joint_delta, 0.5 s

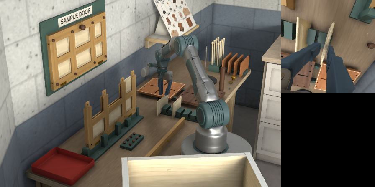R joints 45 51 72 0 57 46, 508 -481 128, 0 0 -100, 100 -3 0, 23. Torso joints 136. Base. Camera -509 1792 1310, 41 -80 -43, -89 -45 0

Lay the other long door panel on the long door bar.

R496535510498452500500 B500500500
